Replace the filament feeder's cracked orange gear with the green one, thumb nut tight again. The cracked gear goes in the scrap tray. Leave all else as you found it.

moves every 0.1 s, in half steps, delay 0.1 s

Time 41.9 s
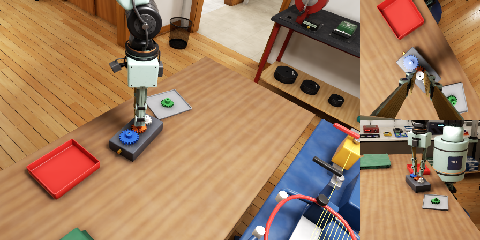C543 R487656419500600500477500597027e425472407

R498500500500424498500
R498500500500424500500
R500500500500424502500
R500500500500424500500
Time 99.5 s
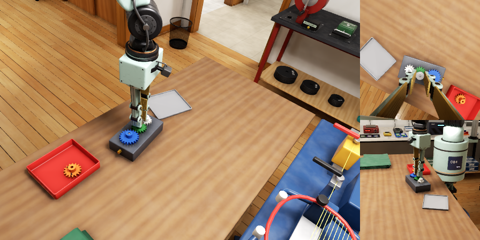C543 R487657418500600500464500407027e425472407

R500500500500510500500
R500500500500540500500
R500500500500570500500
R500500500500580500500
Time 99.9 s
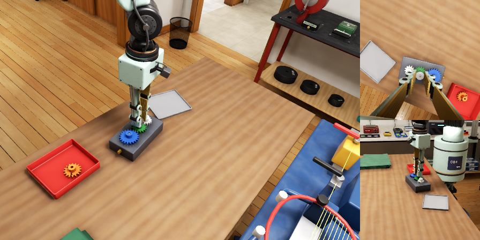C543 R487657418500600500452500412027e426472407

R500500500500582500500
R500500500500582500500
R500500500500582500500
R500500500500582500500
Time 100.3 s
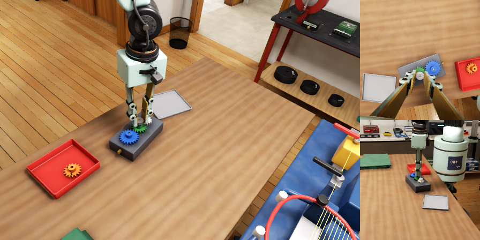C543 R487657418500600500410500456027e426472407

R500500500500582500500
R500500500500582500500
R500500500500582500500
R500500500500582500500
